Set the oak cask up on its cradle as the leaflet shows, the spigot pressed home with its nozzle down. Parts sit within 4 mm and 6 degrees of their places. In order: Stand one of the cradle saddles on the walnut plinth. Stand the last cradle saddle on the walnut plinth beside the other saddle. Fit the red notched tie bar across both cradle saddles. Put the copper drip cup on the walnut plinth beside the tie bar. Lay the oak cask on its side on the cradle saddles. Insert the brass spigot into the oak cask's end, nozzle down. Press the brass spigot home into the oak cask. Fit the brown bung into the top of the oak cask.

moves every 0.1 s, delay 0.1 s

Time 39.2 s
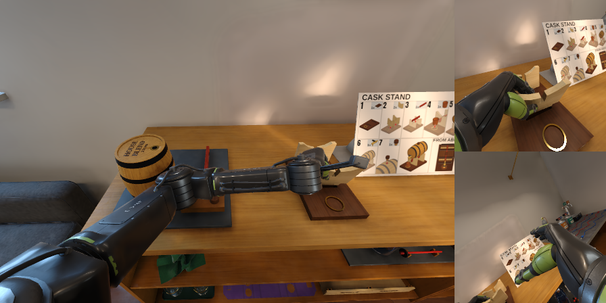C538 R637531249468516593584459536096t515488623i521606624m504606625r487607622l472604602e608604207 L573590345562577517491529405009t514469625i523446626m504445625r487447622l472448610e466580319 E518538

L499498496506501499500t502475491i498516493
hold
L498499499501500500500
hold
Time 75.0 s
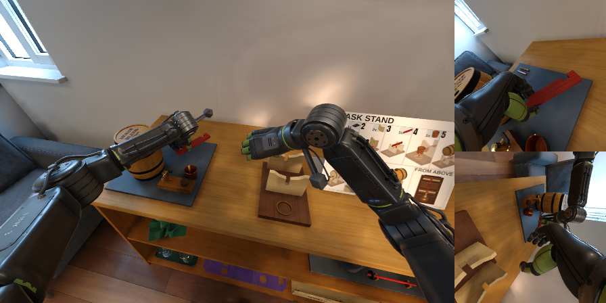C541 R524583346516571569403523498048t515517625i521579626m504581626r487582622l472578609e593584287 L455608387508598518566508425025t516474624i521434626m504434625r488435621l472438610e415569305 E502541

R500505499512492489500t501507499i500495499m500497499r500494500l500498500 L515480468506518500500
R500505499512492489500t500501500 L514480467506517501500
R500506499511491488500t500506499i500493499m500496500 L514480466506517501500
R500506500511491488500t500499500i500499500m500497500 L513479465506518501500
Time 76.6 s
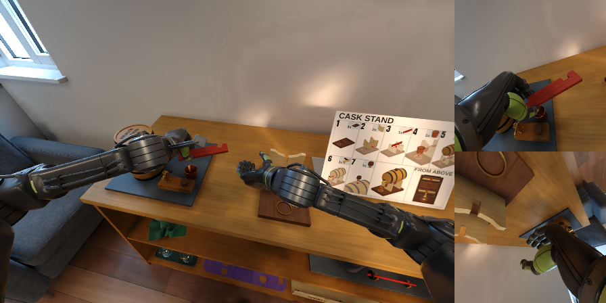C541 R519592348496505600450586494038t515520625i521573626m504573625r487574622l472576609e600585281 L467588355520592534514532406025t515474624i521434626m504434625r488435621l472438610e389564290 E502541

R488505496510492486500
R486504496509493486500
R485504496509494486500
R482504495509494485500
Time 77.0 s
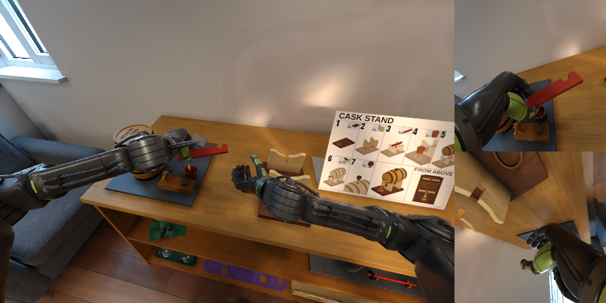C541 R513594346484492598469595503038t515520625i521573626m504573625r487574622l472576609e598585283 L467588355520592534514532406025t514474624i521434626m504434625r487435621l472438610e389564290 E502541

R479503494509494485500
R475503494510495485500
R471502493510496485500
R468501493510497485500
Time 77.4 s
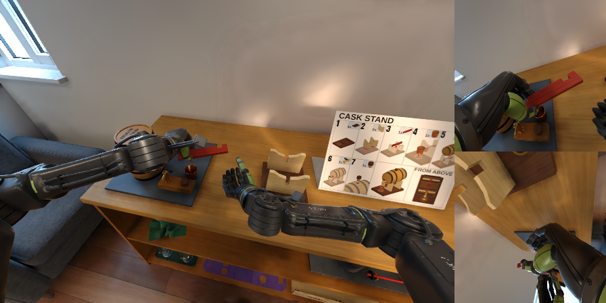C541 R503596344473483595491598516038t515520625i521573626m504573625r487574622l472576609e590587288 L467588355520592534514532406025t514474624i521434626m504434625r487435621l472438610e389564290 E502541

R466499493511498486500
R467499493511499486500
R474498496509500488500
R484497499507500492500 L501499499
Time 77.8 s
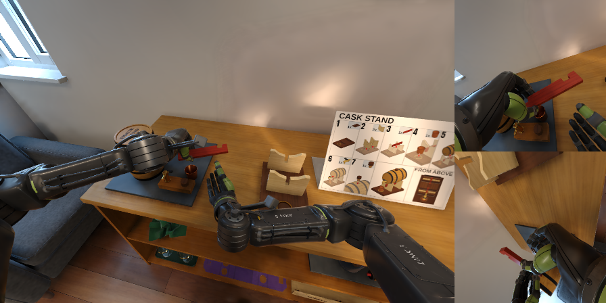C541 R488595341466474590511594531038t515520625i521573626m504573625r487574622l472576609e574589294 L467588355520592534514531406025t514474624i521434626m504434625r487435621l472438610e390564290 E502541

R494498500504500496500
Lt501475492m500506498r501504499
R501499498
hold
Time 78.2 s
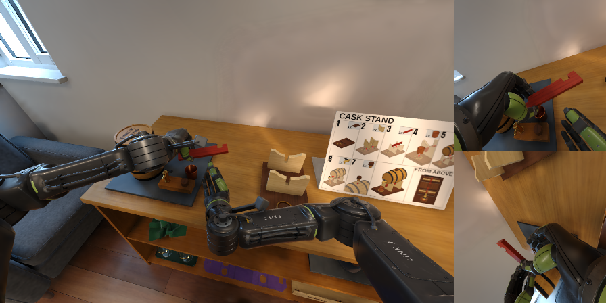C541 R485595342465472589517592536038t515520625i521573626m504573625r487574622l472576609e568588296 L468588355520592534514532406025t514474624i521434626m504434625r488434621l472438610e390564290 E502541

hold
hold
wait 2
L502498500
hold
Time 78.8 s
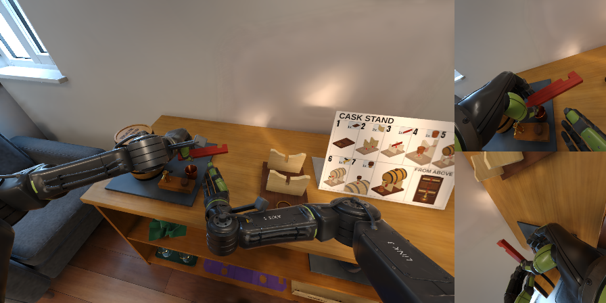C541 R485595341465472589516592536038t515520625i521573626m504573625r487574622l472576609e568588296 L467588355520592534514531406025t514474624i521434626m503434625r488435621l472438610e390564290 E502541

hold
hold
R496495507500501501500t500506500i500494500m500495500r500494500l500495500 Lt502475492
R491492515501502502500
R490491519t500506500i500493500m500495500r500494500l500495500 L501499499
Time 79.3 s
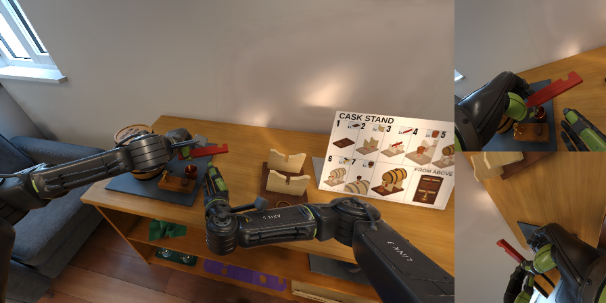C541 R484594343465472589516592536036t515521625i521572626m504572625r487573622l472575609e567588296 L468588355520592534514532406025t514474624i521434626m503434625r488435621l472438610e390564290 E502541

R492491520t500505500i500494500m500495500r500494500l500495500
R494492518t500505500i500494500m500495500r500494500l500495500
R496494515t500505500i500493500m500495500r500494500l500494500
R498495508t500505500i500493500m500495500r500494500l500494500
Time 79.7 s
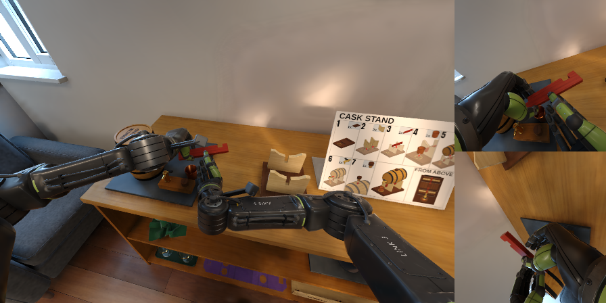C541 R480591351467470590516592536020t515529625i521563626m504565625r487564622l472567609e563586298 L468588355520592534514531406025t515474624i521434626m503434625r488435621l472438610e390564290 E502541

R500497502t500505499i500493499m500495500r500494500l501494500
Rt500505500i500498499m500495500r500494499l501494500
Rt499500500m500495500r500494499l500494500
Rm500495500r500494500l500494500
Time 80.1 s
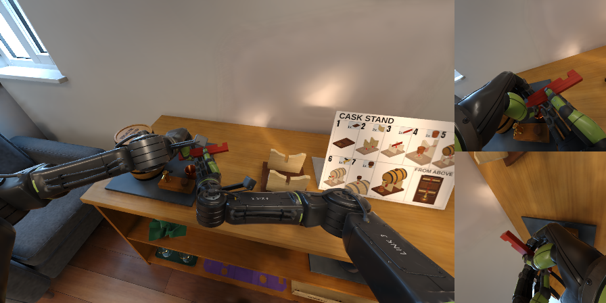C541 R479590354467470590516592536010t516533625i522558626m504559625r487557622l473560609e562585299 L468588355520592534514532406025t515474624i520434626m503434625r488435621l472438610e390564290 E502541

Rt500504499i499498500m500500499r500499500
Rt501512497i499496499m500500499r501498499
Rt501518494i499492497m500498498r501497499
Rt502519493i500490496m500495498r501497499
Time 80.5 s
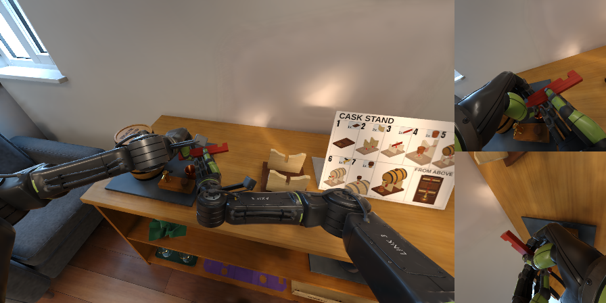C541 R479590354467471590516592536009t515534625i521558626m504557625r487555622l472554609e562585299 L468588355520592534514531406025t515474624i520434626m503434625r488435621l472438610e390564290 E502541

Ri500489496r500496498
Rt501517494r500495498
hold
Rr501496498
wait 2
Lt501487497i500508498m500503499r500502500
Lt499500500i500501500m500501500r500501500
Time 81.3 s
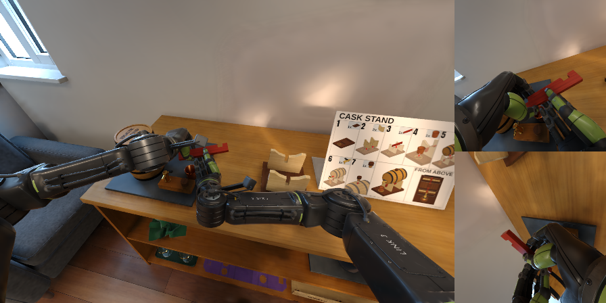C541 R479590354467471590516592536007t516535624i522558626m504557625r487555622l473554609e562585299 L468588355520592534514531406025t515474624i520434626m503434625r488435621l472438610e390564290 E502541

Lt500502500i500498500m500498500r500498500l500498500
Lt500503500i500496500m500495500r500495500l500495500
Lt500509500i500489500m500489500r500488500l501487500
Lt500521499i500479499m500479499r500481500l500475500
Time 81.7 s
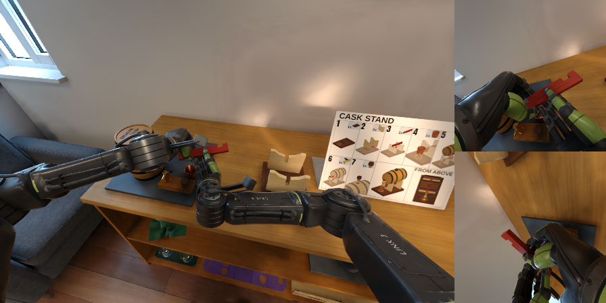C541 R479590354467471590516592536007t516535624i522558626m504557625r487555622l473554609e562585299 L468588355520592534514531406030t515477624i521432626m503432625r488433622l472436610e390564290 E502541

Lt500519500i500480500m501481500r500483500l499477499
Lr499487500l500486497
Lt500503500i500496500l500495498
hold
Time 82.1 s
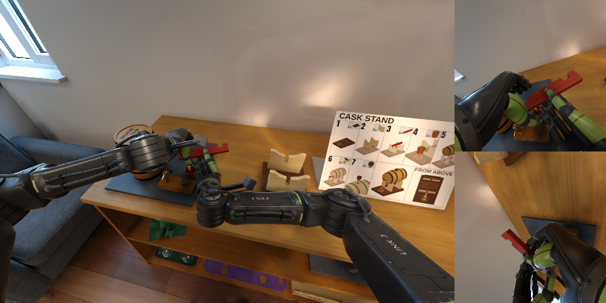C541 R479590354467470590516592536007t516535624i522558626m504556625r487554622l473554609e562585299 L468588355520592534514531406072t515497625i521410626m504410625r488412622l472410609e390564290 E502541

hold
Lr500499500
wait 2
L500494497
L498484494
L496476491
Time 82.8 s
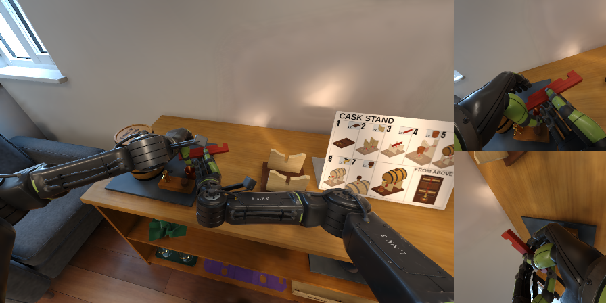C541 R479590354467471590516592536007t516535624i522558626m504556625r487554622l473554609e562585299 L468587355520592534514531406073t515497624i521409626m504410626r487409622l473411609e390564290 E502541

Rt500517494m501497499r500497499 L495473489
L495473489
L495474490e496485498
L497480493
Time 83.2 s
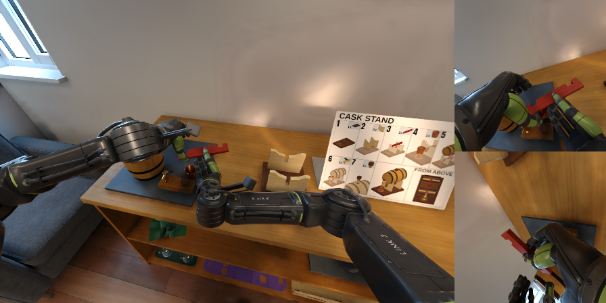C541 R479590354467470590516592536007t516535624i522558626m504557625r487554622l473554609e562585299 L465577351520592534514532406073t515497624i521409626m504410626r487409622l473411609e388559289 E502541

L500489496
L501497498
hold
hold
hold
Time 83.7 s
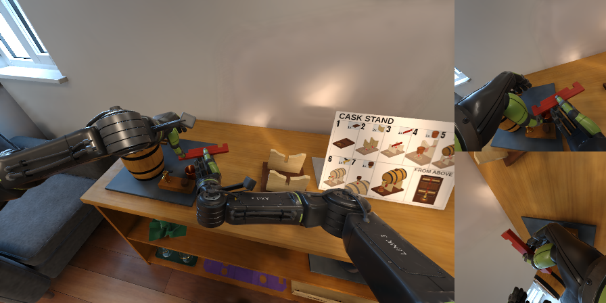C541 R479591354467471590516592536007t516535624i522558626m504557625r487554622l473554609e562585299 L464572349520592534514532406073t515497624i521409626m504410626r487409622l473411609e387556289 E502541

R502495499498502503500
R505493500496503505500
R511494501493505509500
R519496503491507512500
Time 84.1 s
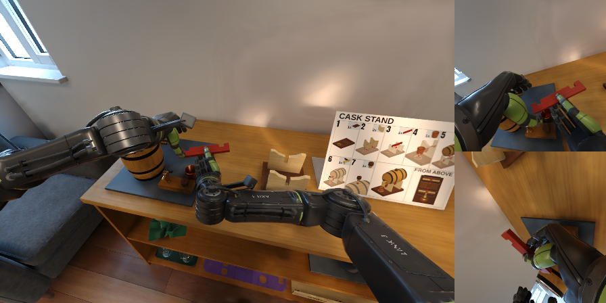C541 R481589354471473592512594532007t516535624i522558626m504557625r487554622l473554609e562585299 L464572349520592534514532406073t515497624i521409626m504410626r487409622l473411609e387556289 E502541

R525496505491507514500
R528497506491507514500
R531498506490508513500
R531498506490508513500
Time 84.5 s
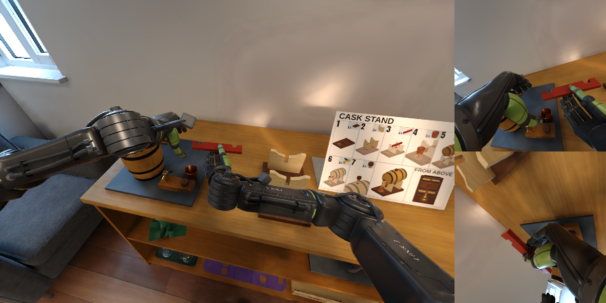C541 R492589357486483598495598517007t516535624i522558626m504557625r487554622l473554609e568586297 L464572349520592534514531406073t515497624i521409626m504410626r487409622l473411609e387556289 E502541

R530499506490508514500
R529499506490508514500
R528498505489508513500
R528498505489508513500t499516495i499488496r501496498
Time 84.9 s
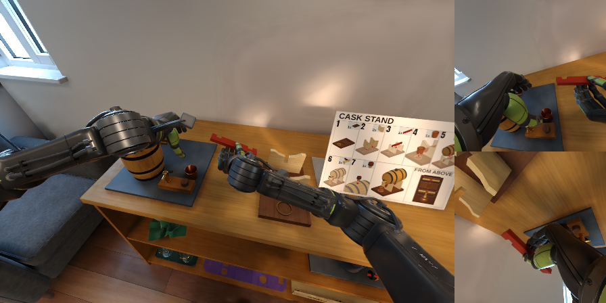C541 R505589360500497600476597503007t516535624i522558626m504557625r487554622l473554609e575588294 L464572349520592534514532406073t515497624i521409626m504410626r487409622l473411609e387556289 E502541

R527499504490508513500e511504493
R526499504490508513500
R525498503489508513500
R524498503489508513500
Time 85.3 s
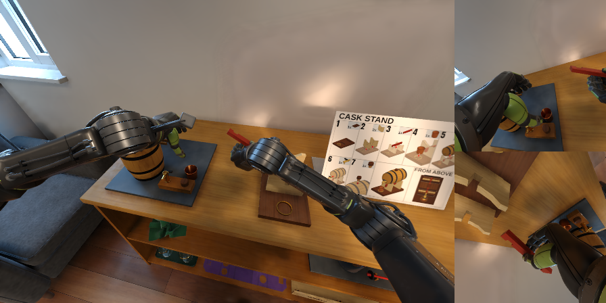C541 R517590363511515598457590491007t516535625i522557626m504556625r487554621l473554609e581589291 L464572349520592534514531406073t515497624i521409626m504410626r487409622l473411609e387556288 E502541

R523499502489508512500
R522499501489508512500
R521499501489508513500
R520499501489508513500
